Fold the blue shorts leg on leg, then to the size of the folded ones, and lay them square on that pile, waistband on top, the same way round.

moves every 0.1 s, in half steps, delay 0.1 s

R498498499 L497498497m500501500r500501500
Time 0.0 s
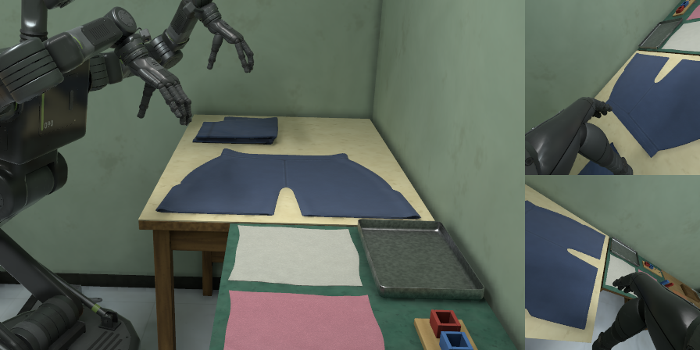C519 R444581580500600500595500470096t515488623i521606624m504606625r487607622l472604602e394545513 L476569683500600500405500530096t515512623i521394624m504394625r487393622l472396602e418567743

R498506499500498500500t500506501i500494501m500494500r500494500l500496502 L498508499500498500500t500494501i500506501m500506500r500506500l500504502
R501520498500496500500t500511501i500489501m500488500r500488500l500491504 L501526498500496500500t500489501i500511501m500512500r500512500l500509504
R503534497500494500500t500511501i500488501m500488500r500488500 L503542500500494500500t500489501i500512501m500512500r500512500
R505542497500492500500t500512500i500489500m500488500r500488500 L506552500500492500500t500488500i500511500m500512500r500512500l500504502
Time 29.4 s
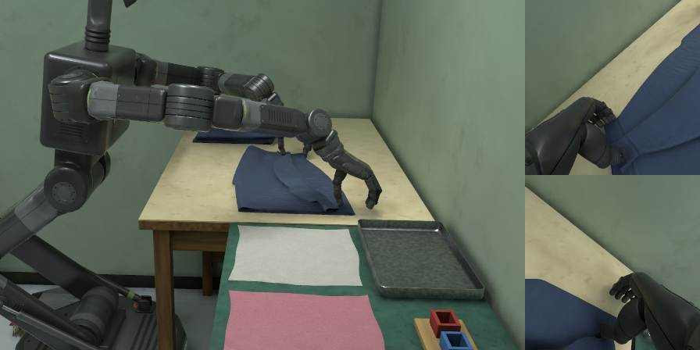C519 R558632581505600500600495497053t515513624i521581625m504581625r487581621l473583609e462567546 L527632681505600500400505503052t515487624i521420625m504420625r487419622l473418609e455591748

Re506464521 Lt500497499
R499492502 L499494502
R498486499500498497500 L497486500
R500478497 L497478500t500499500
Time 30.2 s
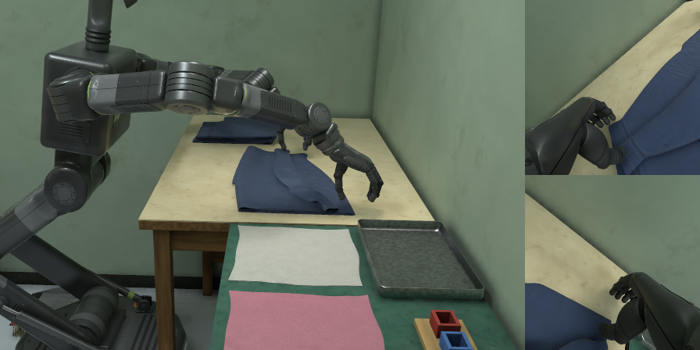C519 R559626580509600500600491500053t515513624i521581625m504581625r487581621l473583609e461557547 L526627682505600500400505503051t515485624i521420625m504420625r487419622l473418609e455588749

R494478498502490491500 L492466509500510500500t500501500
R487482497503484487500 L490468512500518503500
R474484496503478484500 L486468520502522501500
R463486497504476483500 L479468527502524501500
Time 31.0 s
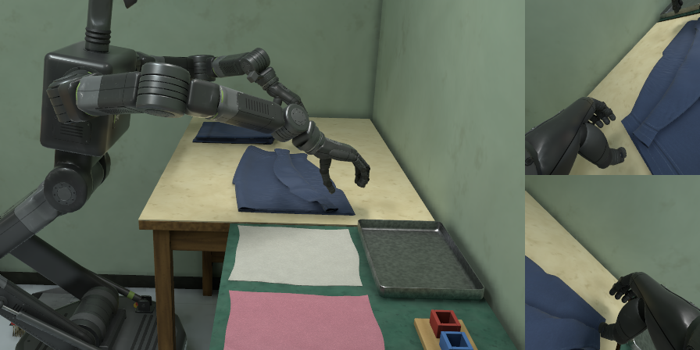C519 R549620579528596509592471527053t515513624i521581625m504581625r487581621l473583609e447557528 L519614692503600500404503529052t515487624i521420625m504420625r487419622l473418609e443581761

R455496501506476484500 L458472559500524503500
R463500503505478485500 L458474561500522500500
R472506502505480488500 L457478563500520503500
R479514500504484493500 L456480560500520503500
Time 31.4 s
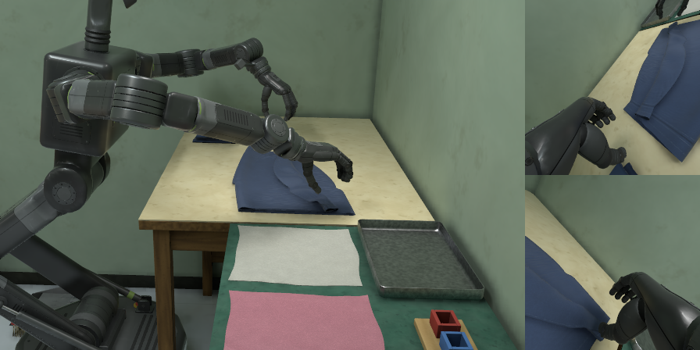C519 R540619580537591518582459540053t515513624i521581625m504581625r487581621l473583609e440560521 L511608705503600500411503545052t515487624i521420625m504420625r487419622l473418609e430579769

R483518501502488494500 L459482560500518503500
R486520501504490495500 L462484554502516501500
R489522501504490495500 L464486548502514501500
R492514501503492497500 L473490535502510501500
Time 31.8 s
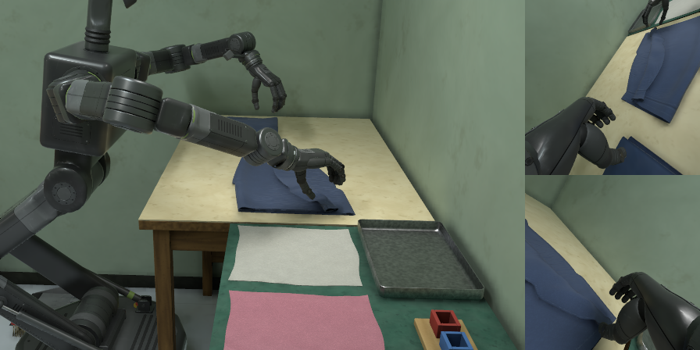C519 R537624580539589524576454547053t515513624i521581625m504581625r487581621l473583609e439561520 L502605717501600500418501557052t515487624i521420625m504420625r487419622l473418609e419576774

R494508500 L487494518499506502500
L496498505
L500498500500500500500
L498498499
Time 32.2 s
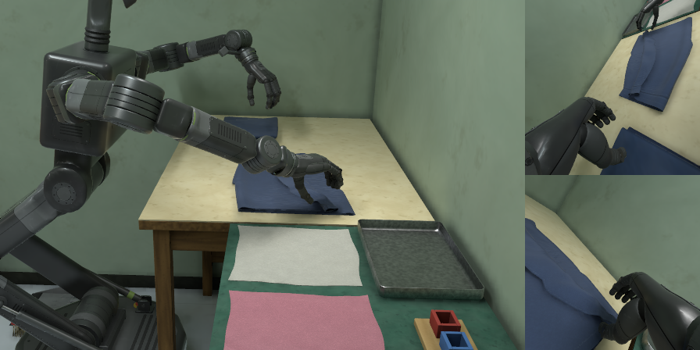C519 R537625580539588526574453548053t515513624i521581625m504581625r487581621l473583609e440561521 L500604721501600499420501560052t515487624i521420625m504420625r487419622l473418609e416576775

Ri500511500m500513500r500514500l502501500
Ri500512500m500515501r501515500l501513496
Ri501515498m500515500r500515499l499513497
Ri502515497m501516499r499515497l496512496
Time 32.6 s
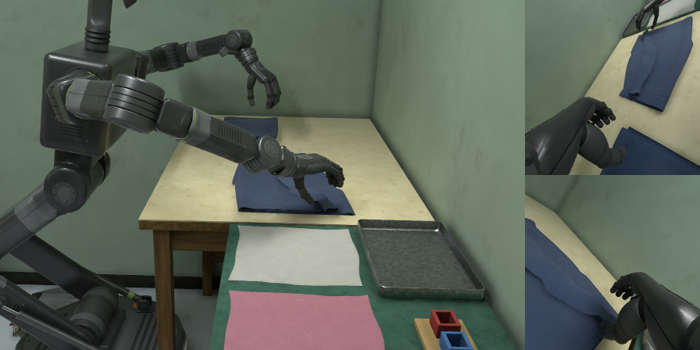C519 R537625580539588526574453548062t515513624i521590625m504591626r487592622l474587608e440561521 L500604721501600499420501560052t515487624i521420625m504420625r487419622l473418609e416576775

Ri502515497m501516498r498515497l495512495
Ri502515496m500516497r498515496l496511494
Ri501515494m500515495r498515495l497511494
Ri501514493m500515494r499514494l497511493
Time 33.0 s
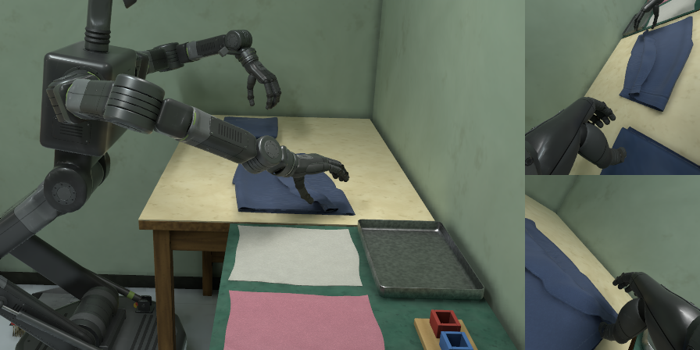C519 R537625580539588526574453548084t515513624i523611621m505613624r486613618l468606601e440561521 L500604721501600500420501560052t515487624i521420625m504420625r487419622l473418609e416576775

Ri501514492m500515493r499514493l497510492
Ri501513491m500512494r499512493
Ri501513491m500509496r499509495l498504496
Ri501510492m500506498r499506496
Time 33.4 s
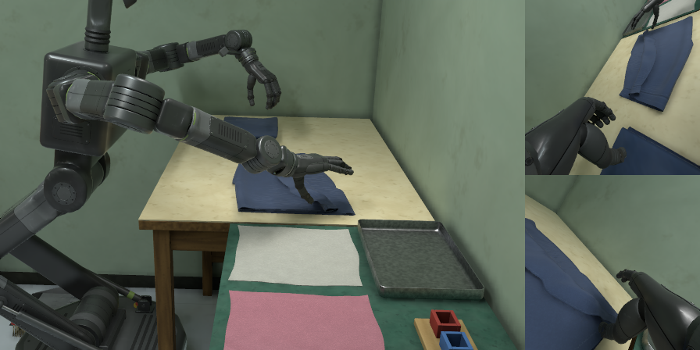C519 R537625580539588526574453548096t515513624i524627612m505630616r484629610l466615594e440561521 L500604721501600500420501560052t515487624i521420625m504420625r487419622l473418609e416576775

Ri501507494m500504499r500505497
R498502499m500504499r500505497l499504496
R500510500m500505498r500504497l499504496
R504516501m500505497r500503498l499504496
